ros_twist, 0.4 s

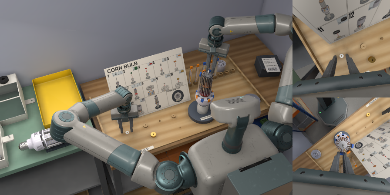R 532 -199 284, 0 0 -100, 71 70 0, 13. L 533 247 36, 0 0 -100, -27 -96 0, 37. Base. Camera -465 514 1468, 61 -23 -76, -38 -93 -2

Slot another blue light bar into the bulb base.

right_twist: {linear: {x: -0.001, y: 0.001, z: -0.002}, angular: {x: 0.01, y: -0.01, z: 0.00}}
right_gripper: {position: 0.023}
left_twist: {linear: {x: 0.000, y: 0.000, z: 0.000}, angular: {x: 0.00, y: 0.00, z: 0.00}}
left_gripper: {position: 0.037}
cmd_vel: {linear: {x: 0.000, y: 0.000}, angular: {z: 0.000}}
